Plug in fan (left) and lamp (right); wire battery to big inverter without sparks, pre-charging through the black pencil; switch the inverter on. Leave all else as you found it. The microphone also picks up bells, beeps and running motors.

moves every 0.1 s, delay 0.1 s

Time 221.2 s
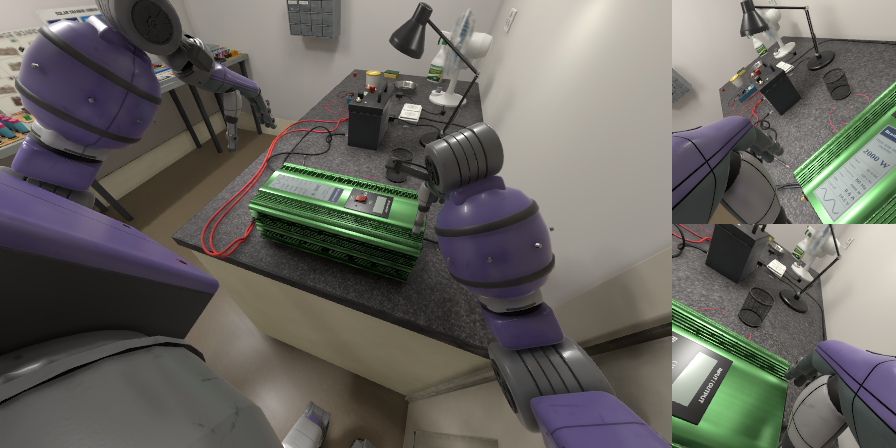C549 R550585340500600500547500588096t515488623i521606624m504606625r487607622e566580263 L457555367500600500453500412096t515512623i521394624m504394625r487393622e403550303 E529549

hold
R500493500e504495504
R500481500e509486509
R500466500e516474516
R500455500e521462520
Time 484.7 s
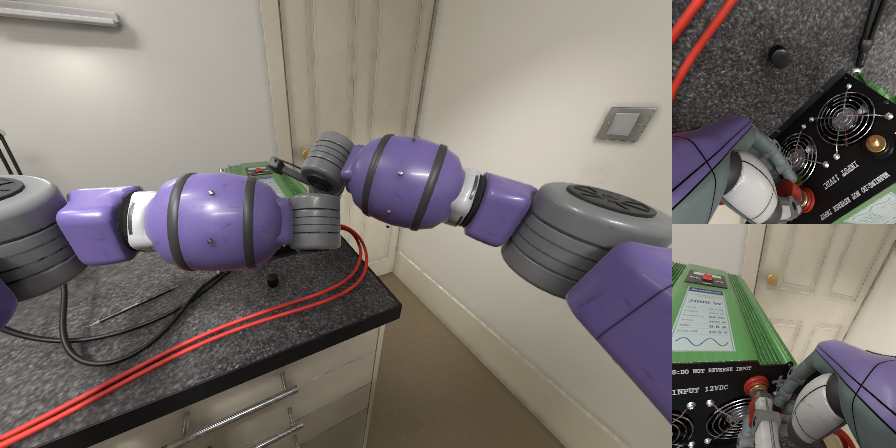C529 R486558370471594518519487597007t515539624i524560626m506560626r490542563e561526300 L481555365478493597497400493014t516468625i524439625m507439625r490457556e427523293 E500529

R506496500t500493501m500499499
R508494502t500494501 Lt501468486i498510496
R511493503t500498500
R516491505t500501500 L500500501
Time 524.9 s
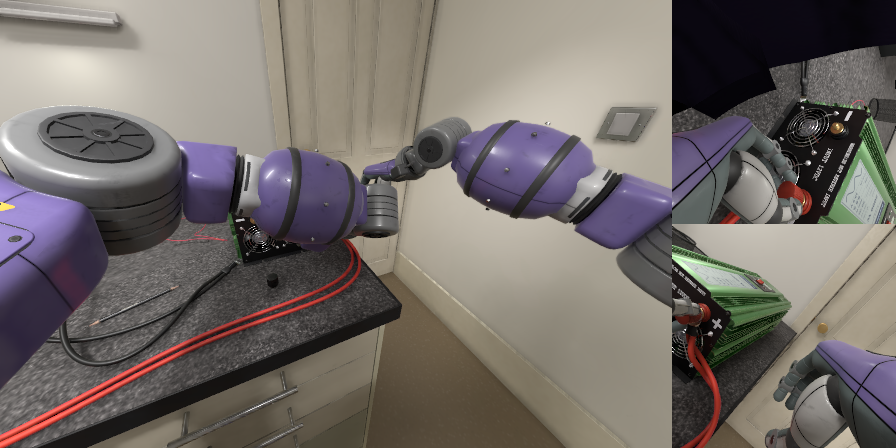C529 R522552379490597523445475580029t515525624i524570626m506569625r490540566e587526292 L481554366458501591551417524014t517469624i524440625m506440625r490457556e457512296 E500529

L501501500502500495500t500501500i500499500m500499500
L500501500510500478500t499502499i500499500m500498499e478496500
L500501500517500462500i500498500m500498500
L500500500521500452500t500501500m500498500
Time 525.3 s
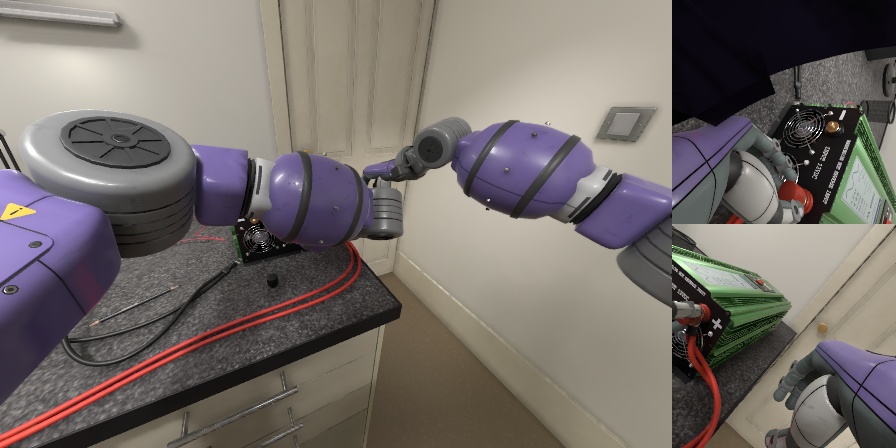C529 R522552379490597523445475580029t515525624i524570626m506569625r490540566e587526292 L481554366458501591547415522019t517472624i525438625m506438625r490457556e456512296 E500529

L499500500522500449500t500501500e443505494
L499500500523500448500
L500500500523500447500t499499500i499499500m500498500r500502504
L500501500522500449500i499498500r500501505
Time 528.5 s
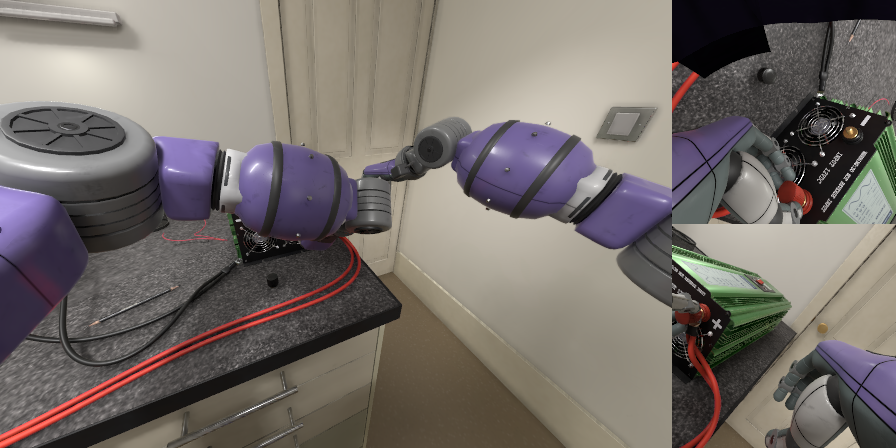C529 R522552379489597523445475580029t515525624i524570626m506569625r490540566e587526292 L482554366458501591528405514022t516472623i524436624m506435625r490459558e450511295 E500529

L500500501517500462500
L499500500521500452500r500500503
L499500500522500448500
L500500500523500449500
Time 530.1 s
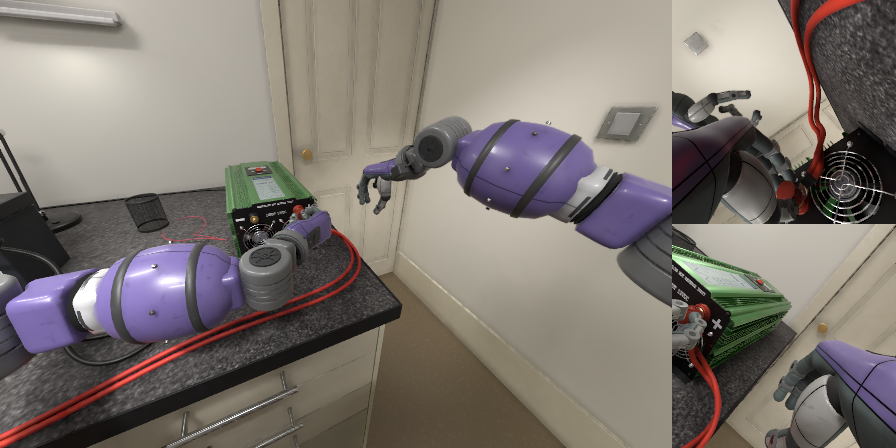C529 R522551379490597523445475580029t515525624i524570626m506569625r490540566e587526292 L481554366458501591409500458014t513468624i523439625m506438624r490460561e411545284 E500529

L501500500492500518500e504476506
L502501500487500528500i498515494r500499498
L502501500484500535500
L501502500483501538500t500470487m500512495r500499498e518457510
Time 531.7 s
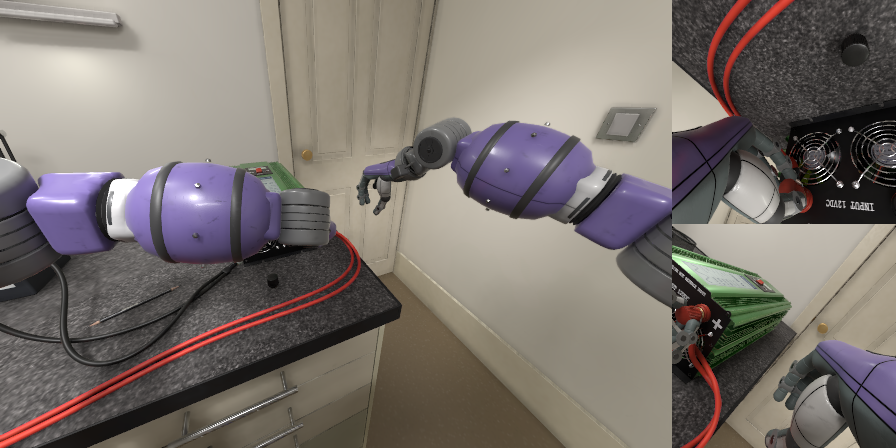C529 R522552379490597523445475580029t515525624i524570626m506569625r490540566e587526292 L482554366459500591450416477011t524466623i525438625m504441623r490457556e425519291 E500529

R505497490500501500500 Lt500501500i500499500m500499500
R505496489499501499500 Lt499501500i500499500m500498500
R505496487499501499500 L502500495t498501500i500498500m500497500
R506494483 L507499485t498502500i500497500m500496500
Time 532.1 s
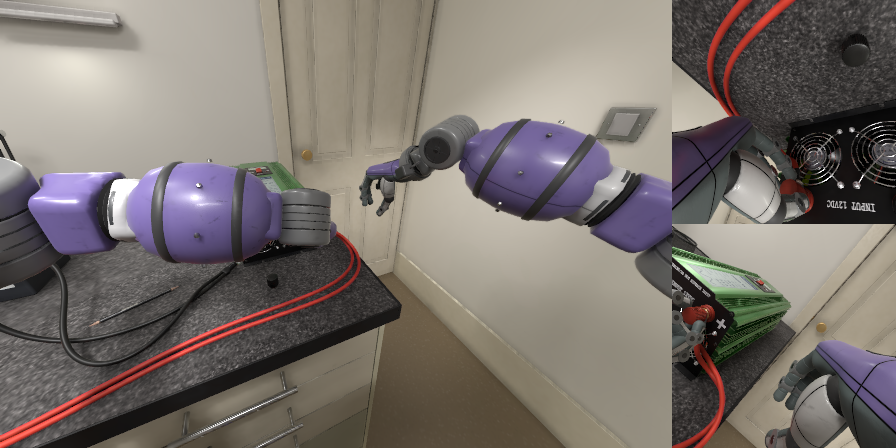C529 R524551375491597523446476581029t515525624i524570626m506569625r490540566e591526290 L482554366459500591450416478015t525468624i525436625m504440624r490457556e425518291 E500529

R509493480499501499500 L506496476499497496500t496509500i500492500m500490501r500501503
R509492479499502499500 L497491473497492488500t494512500i499491500m501488501r500502506
R508493479 L487488476495488482500t494509500r500503507
R508494478499501499500 L482486480495486479500t495505500r500502506e483496491
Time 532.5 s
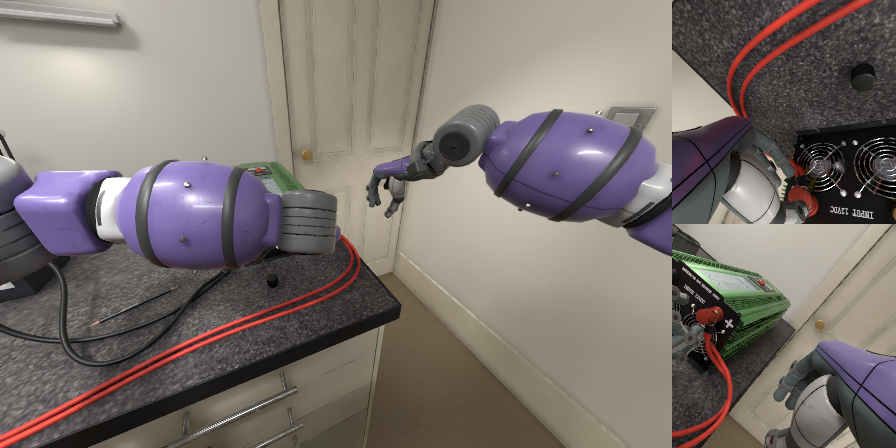C529 R527548367492597523447477582029t515525624i524570626m506569625r490540566e596525286 L483552358455505589445420477031t521476624i525429625m505430625r490458559e423518291 E500529

R509493478498501499500 L480485483495485479500m501498500r500501504e480495489
R509493479499502499500e513493488 L480485485495486479500t498501500e480496488
R509493479499502499500 L479485485494486479500
R508493479 L479484485494486479500r500500501
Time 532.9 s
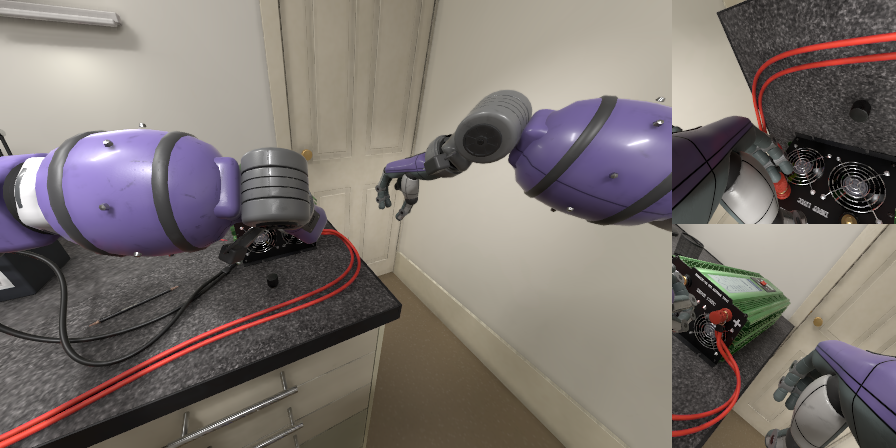C529 R531545358493597522449478583029t515525624i524570626m506569625r490540566e602523281 L474547349443527578428438468040t516481624i524426625m506426625r490460565e415516286 E500529

R509493478498501500500 L479485485495485479500
R509493478498502499500 L480485485495486479500
R509493479 L478485485495486479500
R508492479499501499500 L477485485495486479500
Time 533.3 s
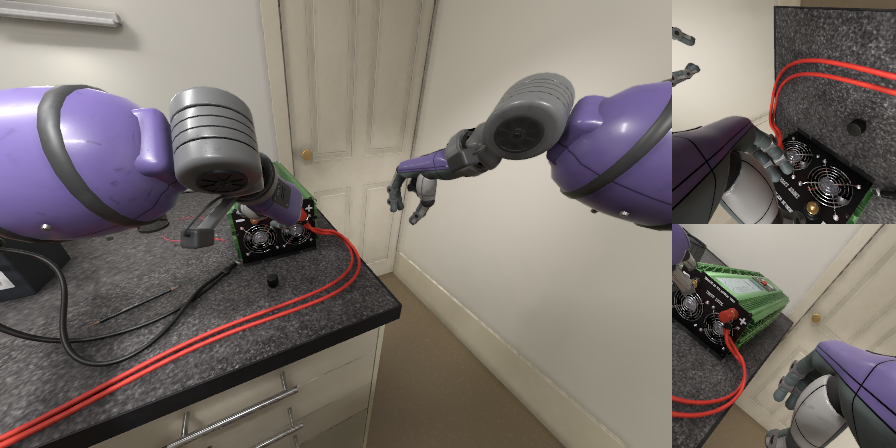C529 R535542349495598520451480585029t515525624i524570626m506569625r490540566e608521276 L466541342440550562420459457040t515481624i524426625m506426625r490460566e406516280 E500529

R508492479499501499500 L478486485495486479500
R509493479499502499500 L478485485494485479500
R509493479 L477485485494486480500
R509493479499501500500e509495486 L477485485495486479500e480499475
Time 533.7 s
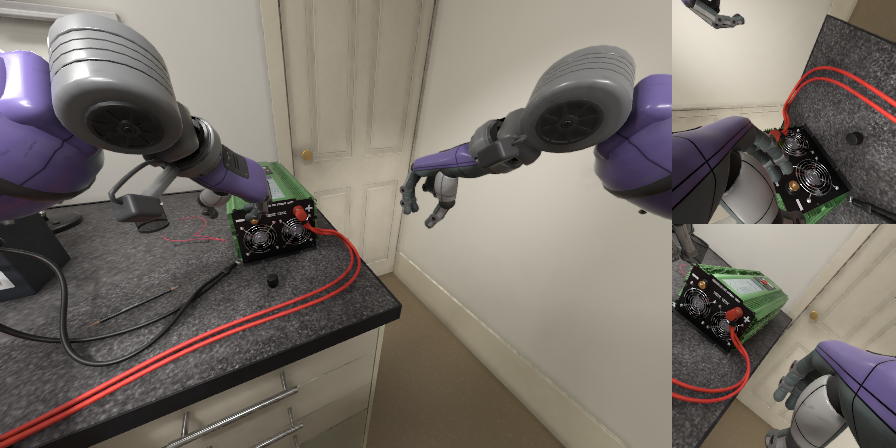C529 R539539339497598520453481586029t515525624i524570626m506569625r490540566e613520269 L456535334450575544422483440040t515481624i524426625m506426625r490460566e396518269 E500529

R508493480499501499500e508495487 L476486485495485479500
R507494482499501499500e506495489 L477486485495486480500
R507495483499502499500 L477486485495486479500
R506495484 L477487485495486479500
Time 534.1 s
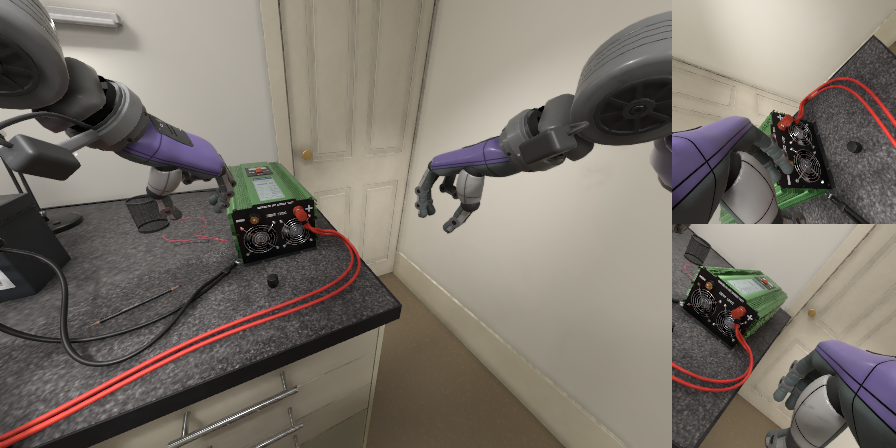C529 R543536332498598519454482587029t515525624i524570626m506569625r490540566e616519265 L447531327466588531432500427040t515481624i524426625m506426625r490460566e389518260 E500529

R506495485499501500500 L477488485495487480500
R505496488 L478488486495488482500
R504497490499501499500 L481490488496489484500
R504497491 L486493491497492488500
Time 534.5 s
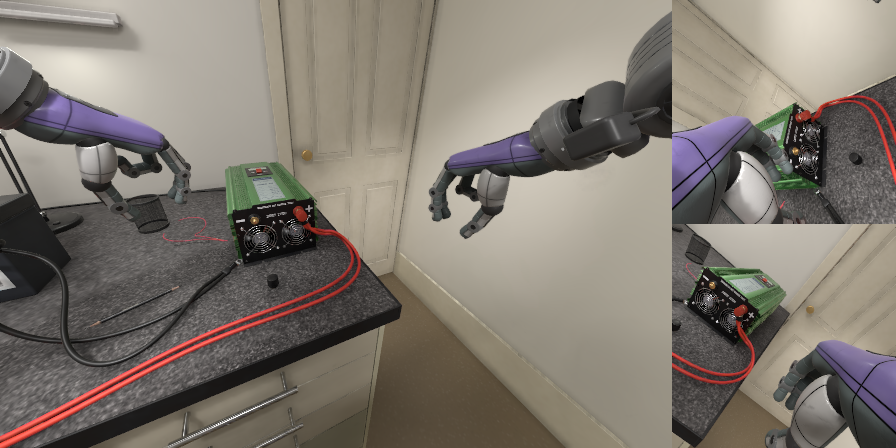C529 R545534325498598518455483588029t515525624i524570626m506569625r490540566e618519261 L439525320489597521450512415040t515481624i524426625m506426625r490460566e383521249 E500529

R503497493 L491495494498495492500
R502498496 L496497497498497496500
R501500499499500500500
L500501501500500500500
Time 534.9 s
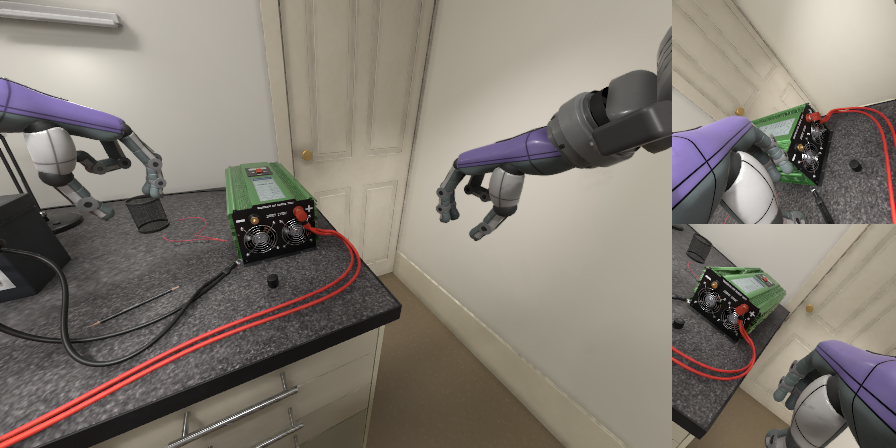C529 R547533322500598518456484588029t515525624i524570626m506569625r490540566e619519260 L435523317500599517459516410040t515481624i524426625m506426625r490460566e381522244 E500529

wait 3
R500500500
hold
R500499499
hold
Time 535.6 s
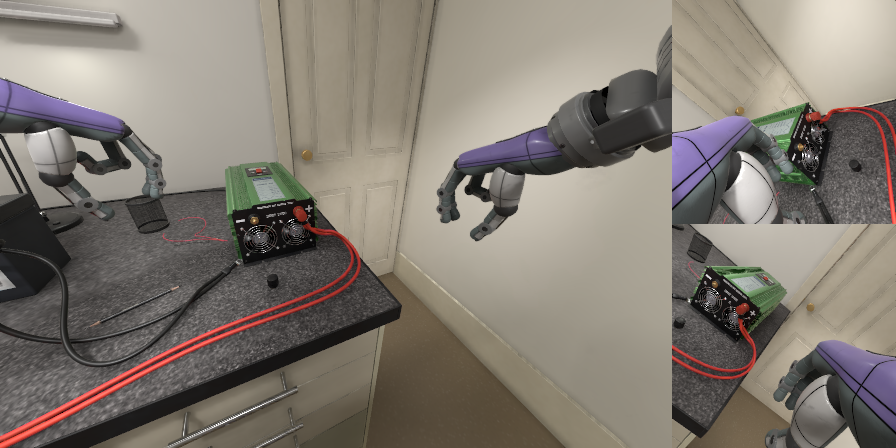C529 R547533322500599517456485588029t515525624i524570626m506569625r490540566e619519260 L435523317500599517459516410040t515481624i524426625m506426625r490460566e381522244 E500529

hold
hold
B501501503
B503506514
B506513530
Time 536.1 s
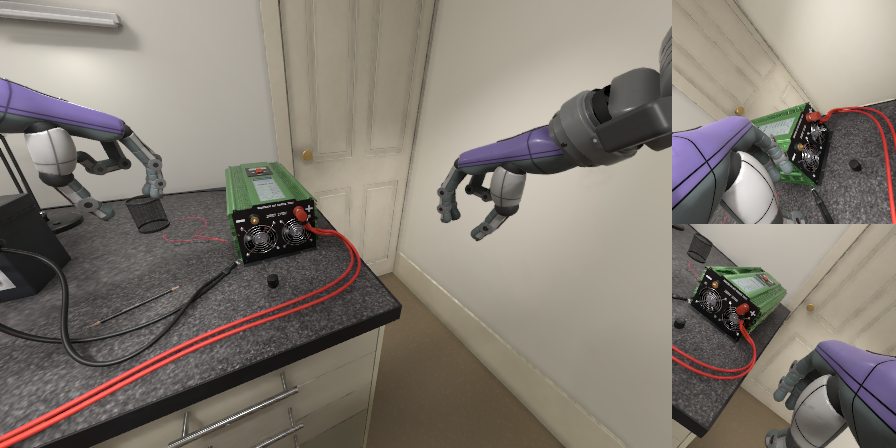C529 R547533322500599517456484588029t515525624i524570626m506569625r490540566e619518260 L435523317500599517459516410040t515481624i524426625m506426625r490460566e381522244 E500529

R498500501 B508521546
B510526558
B512530567
B512531570
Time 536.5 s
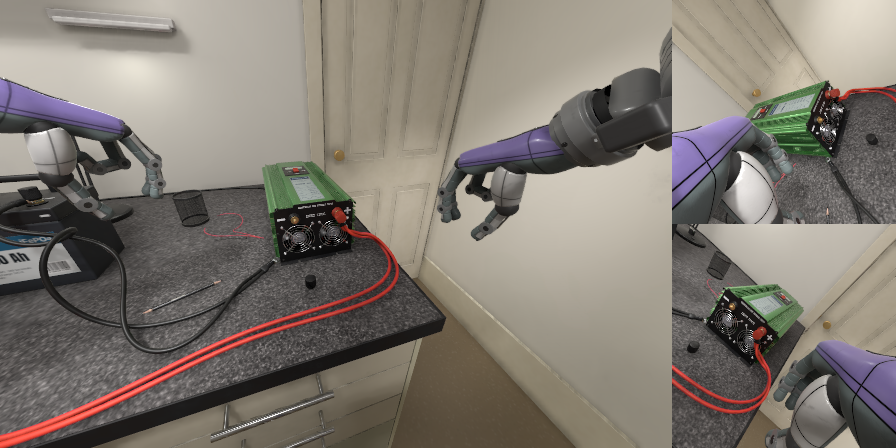C529 R547533322499599517455484588029t515525624i524570626m506569625r490540566e616518263 L435523317500599517459516410040t515481624i524426625m506426625r490460566e378522241 E500529

B512530567
B511527562
B509522551
B506515535
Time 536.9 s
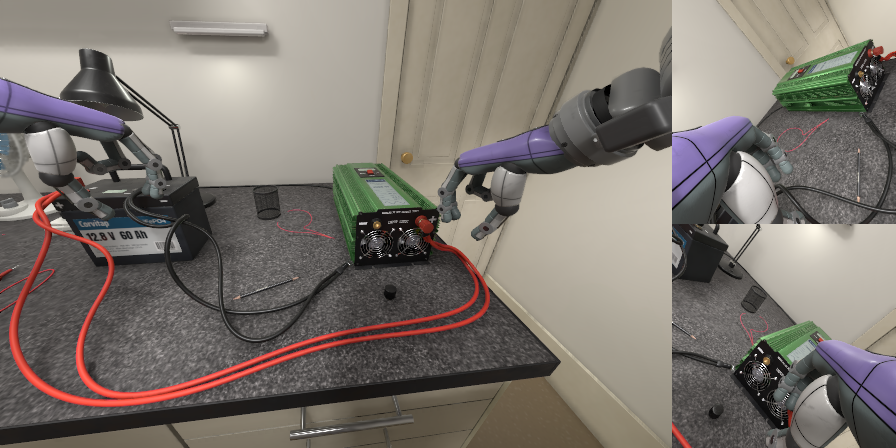C529 R547533322500599517456485588029t515525624i524570626m506569625r490540566e619518259 L435523317500598517459516410040t515481624i524426625m506426625r490460566e382522244 E500529

B503508519
L502499499
hold
hold
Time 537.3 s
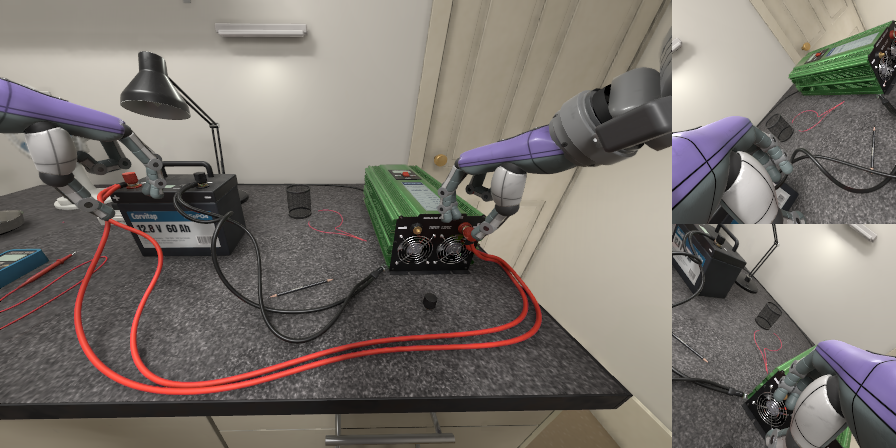C529 R547533322500599517456485588029t515525624i524570626m506569625r490540566e620518259 L435523317500599517459516410040t515481624i524426625m506426625r490460566e382522244 E500529

hold
hold
hold
Rt500495501i499506501m499496497
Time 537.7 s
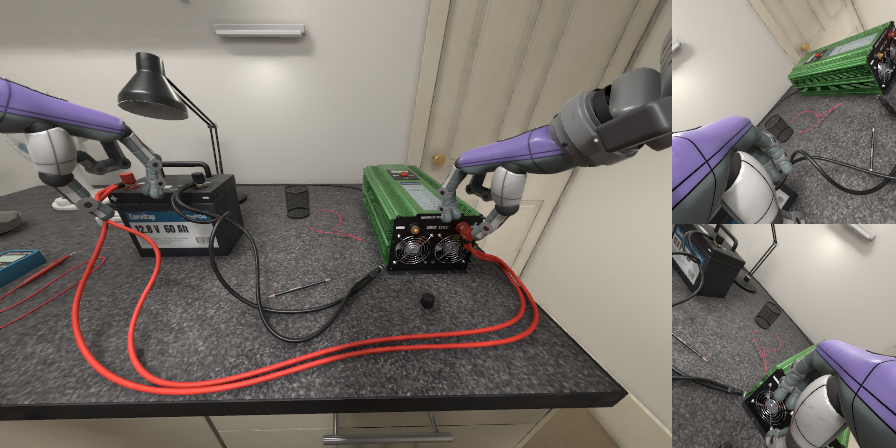C529 R547533322500599517456484588029t515525624i524570626m506569625r490540566e619518259 L435523317500599517459516410040t515481624i524426625m506426625r490460566e381522244 E500529

Rt500483502i497518502m499483485
Rt500472500i494529500m499476467
Rt500470498i493528497m500481459
Rt500479497i494517496m501492471
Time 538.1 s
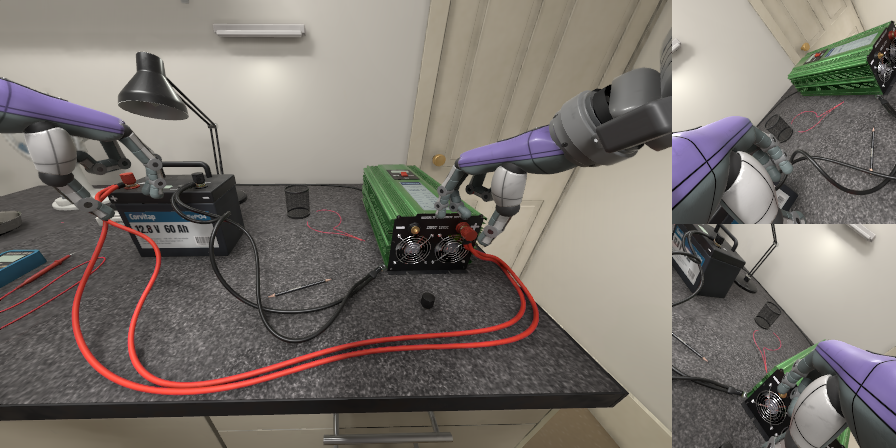C529 R547533322500599517456484588046t515509626i521589628m505551607r490540566e619518259 L435523317500599517459516410040t515481624i524426625m506426625r490460566e381522244 E500529

Rm501499484
Rm501500493
Rt501499500
R498501501t501502501i500497501
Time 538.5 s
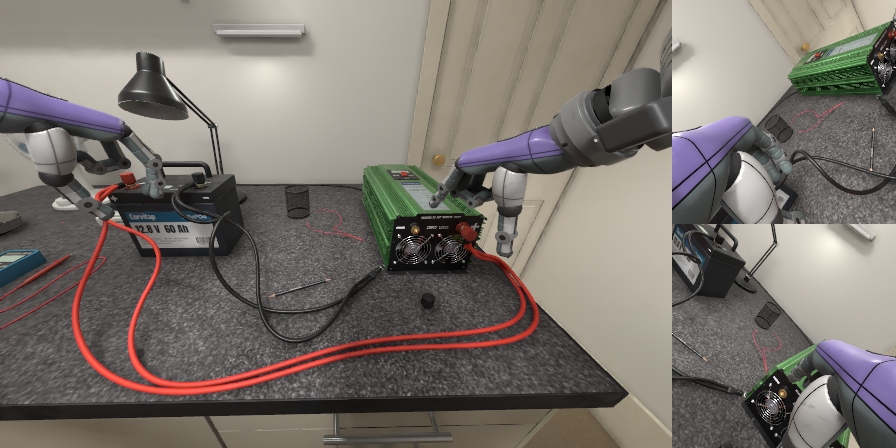C529 R547533322500599517456484588071t514488623i515605624m506543576r490540566e619518259 L435523317500599517459516410040t515481624i524426625m506426625r490460566e381522244 E500529

R489505503499500500500t500508501i500491501
R479510507498501500500t500512501i500489501
R467515511498501500500t500512500i500488498
R460518513498501500500t500510497i500487490
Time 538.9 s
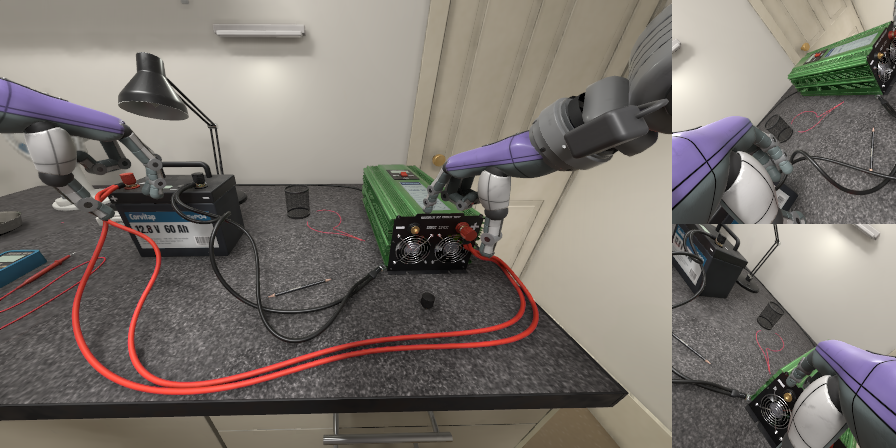C529 R542535323500599516456486589059t515496624i515596625m507543575r490540566e617518264 L435523317500599517459516410040t515481624i524426625m506426625r490460566e381522244 E500529

R456521513497501500500t500510490i501486483
R456521513497501501500t500512483i501489485e469496533
R455520513497501501500t500509486i501490493
R457519514498501501500t501510491i501490498
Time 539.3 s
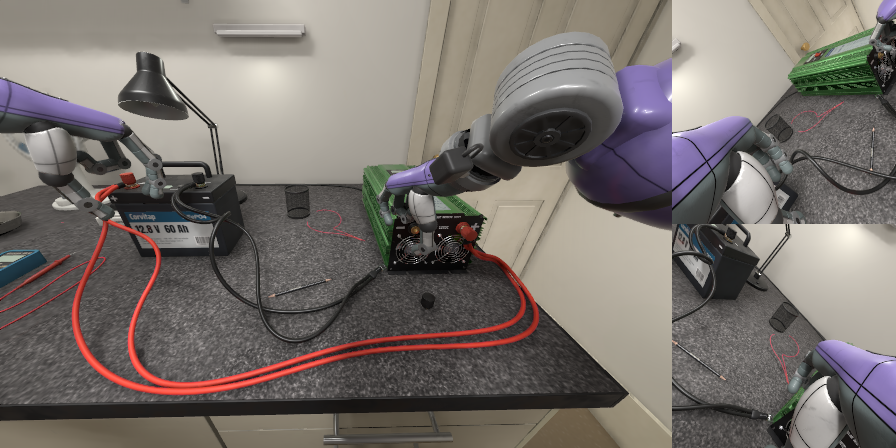C529 R524544328500599511457490590034t516511615i516578609m507543575r490540566e605517278 L435523317500599517459516410040t515481624i524426625m506426625r490460566e381522244 E500529

R458520514498501500500t501511497i501489500
R457521513497501500500t502511499i501495500
R456520513497501501500t501505500i500499500e460502523
R456521514498501501500t500501499i501496498m500500498r500500499
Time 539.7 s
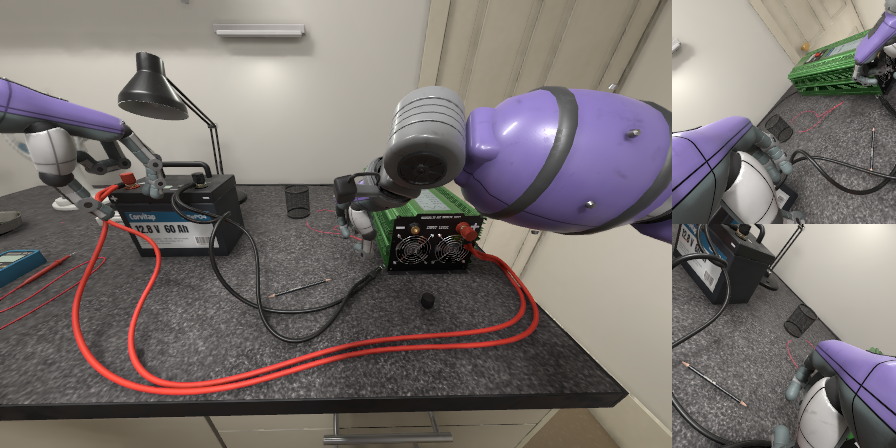C529 R506552334500600507459494591016t517524606i517566608m507543575r490540566e589518290 L435523317500599517459516410040t515481624i524426625m506426625r490460566e381522244 E500529

R459522514498502500500t499495500i500498500m499500500r500499500
R463526513498501500500t500501500r500499500
R478531511498501501500t501503500r500500501
R494534509r500501500
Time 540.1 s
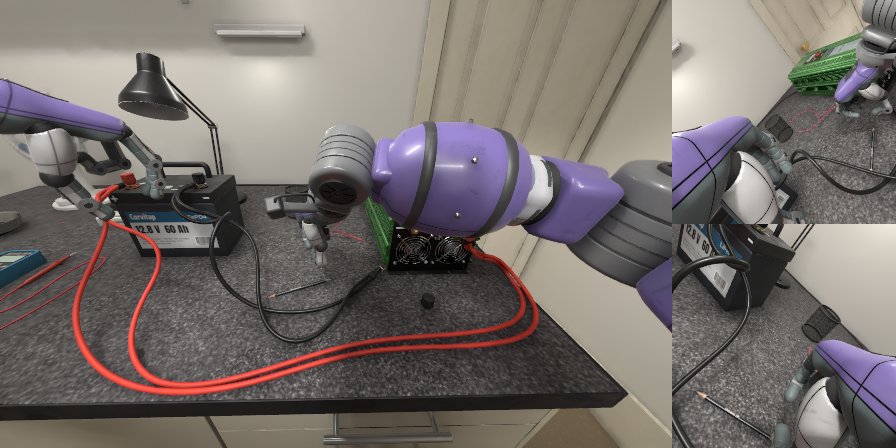C529 R487564339500600502461498592014t517525606i518565608m506543574r490540566e570523298 L435523317500599517459516410040t515481624i524426625m506426625r490460566e381522244 E500529

R504529506t500502499i501497499
R506521504t500508497i501491496m501500497r500500497e506509499
R505512502t500502500i500498499m500501500r500499500
Rt500500501i499503501r500500501
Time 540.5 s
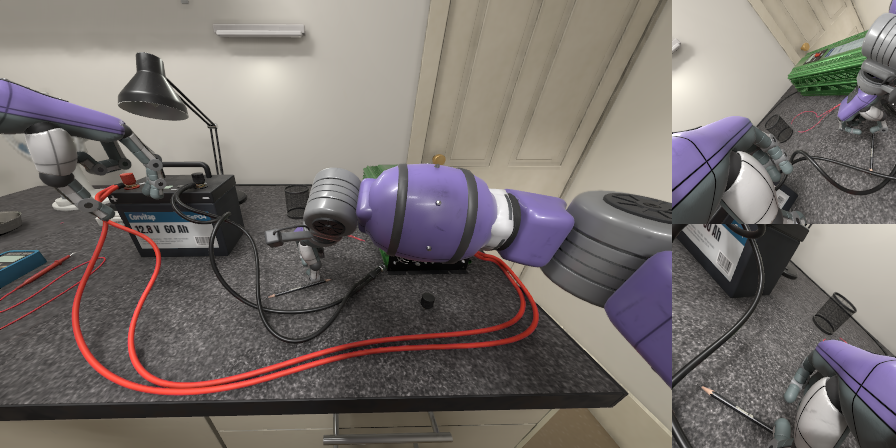C529 R487574342499600501461498592008t518530605i518561607m506543573r490540565e571528298 L435523317500599517459516410040t515481624i524426625m506426625r490460566e381522244 E500529

hold
Rm500500501
R499500499i500499500
R496504498t500501500i500499500
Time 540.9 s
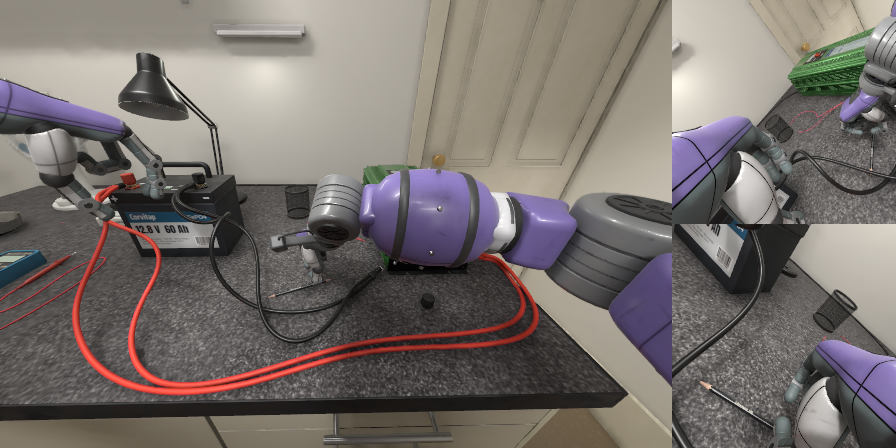C529 R488575342499600502461498592009t518530606i518564607m506544574r490540566e571528298 L435523317500599517459516410040t515481624i524426625m506426625r490460566e381522244 E500529

R493508497500499500500
R491513496
R490515495
R493514496
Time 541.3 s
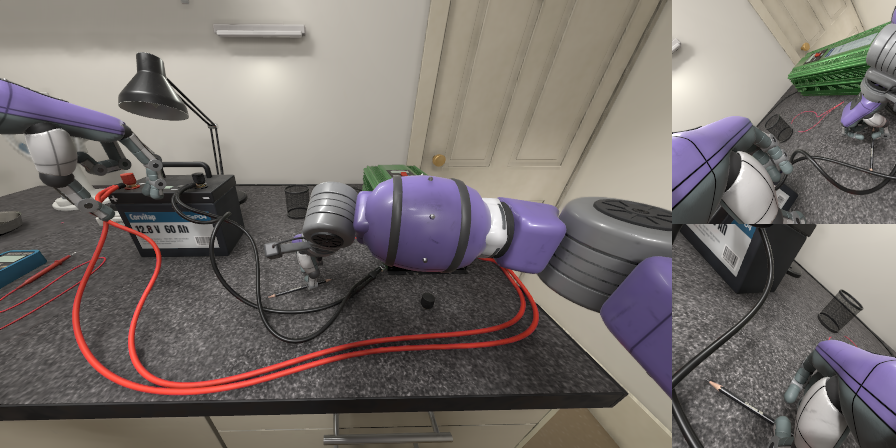C529 R485579341499600502460498592008t518530606i518563608m506544574r490540566e570530299 L435523317500599517459516410040t515481624i524426625m506426625r490460566e381522244 E500529

R497510498
R500505500
R500502500
hold
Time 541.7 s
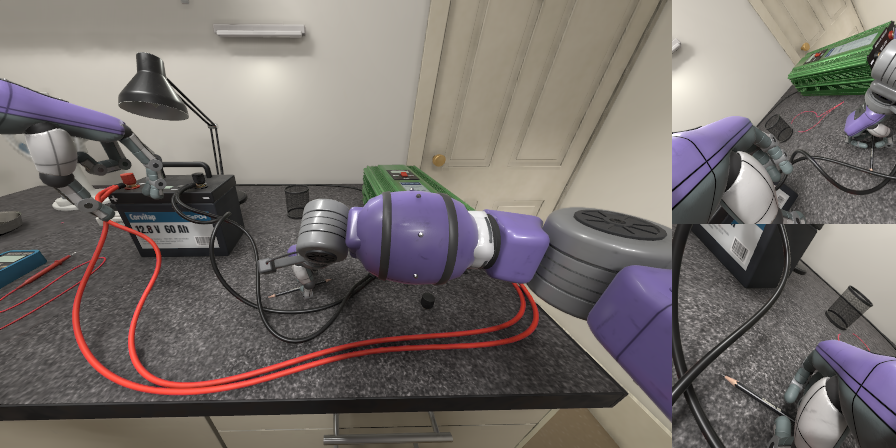C529 R484583340499600502460498592008t518531606i518563608m506544574r490540566e568533299 L435523317500599517459516410040t515481624i524426625m506426625r490460566e381522244 E500529

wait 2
R500502500500499500500
R500505501
R501506501
R500506500
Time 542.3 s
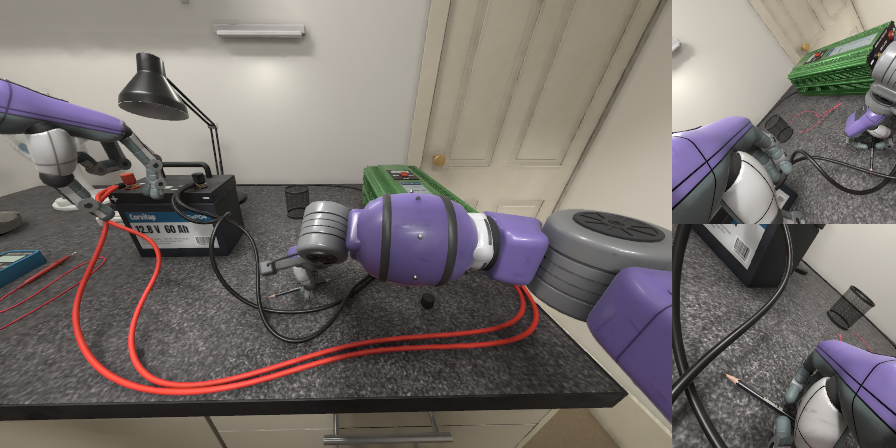C529 R483584340499600502460498591008t518531606i518563608m506544574r490540566e568533299 L435523317500599517459516410040t515481624i524426625m506426625r490460566e381522244 E500529

R500506500
R500505500
R500500500i500501501
Rt500499501
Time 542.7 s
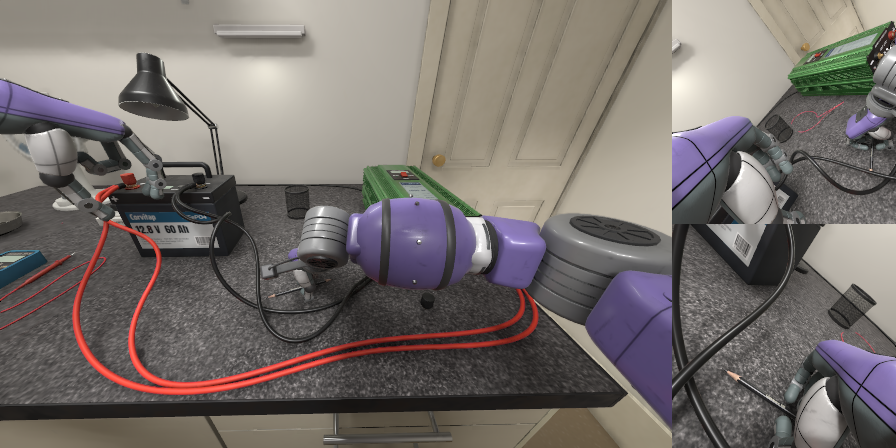C529 R483585340499600502460498591008t517531606i518563607m506544574r490540566e568534299 L435523317500598517459516410040t515481624i524426625m506426625r490460566e381522244 E500529

R500500500
hold
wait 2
Rt500505500i500495500
R501501500
